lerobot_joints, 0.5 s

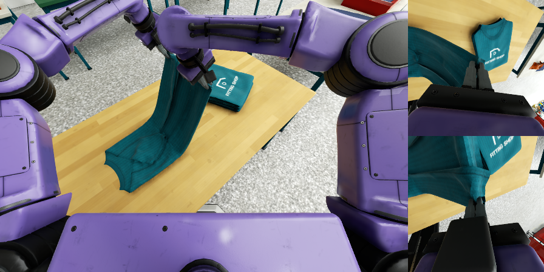R joints 122 5 71 81 -40 -114 64, 528 -8 1131, 28 -31 -91, 61 -67 41, 6. L joints 114 22 63 54 -30 -80 -90, 697 143 1132, 27 -30 -91, 61 -68 41, 8. Torso joints 789. Base. Head 0 60. Camera 117 0 1488, 50 0 -87, 0 -100 0
{"right_j1.pos": 121.9, "right_j2.pos": 5.1, "right_j3.pos": 71.5, "right_j4.pos": 80.6, "right_j5.pos": -40.2, "right_j6.pos": -113.9, "right_j7.pos": 64.1, "right_grip.pos": 6, "left_j1.pos": 114.4, "left_j2.pos": 22.0, "left_j3.pos": 63.0, "left_j4.pos": 53.7, "left_j5.pos": -29.7, "left_j6.pos": -80.5, "left_j7.pos": -90.3, "left_grip.pos": 9, "t1.pos": 788.8, "forward.pos": 0.0, "left.pos": 0.0, "turn_left.pos": 0.0, "pan.pos": 0.0, "tilt.pos": 60.0}

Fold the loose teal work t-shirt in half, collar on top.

{"right_j1.pos": 123.2, "right_j2.pos": 4.9, "right_j3.pos": 71.9, "right_j4.pos": 79.9, "right_j5.pos": -38.8, "right_j6.pos": -115.7, "right_j7.pos": 64.3, "right_grip.pos": 8, "left_j1.pos": 115.5, "left_j2.pos": 22.2, "left_j3.pos": 63.3, "left_j4.pos": 53.5, "left_j5.pos": -29.1, "left_j6.pos": -81.0, "left_j7.pos": -90.2, "left_grip.pos": 8, "t1.pos": 788.6, "forward.pos": 0.0, "left.pos": 0.0, "turn_left.pos": 0.0, "pan.pos": 0.0, "tilt.pos": 60.0}
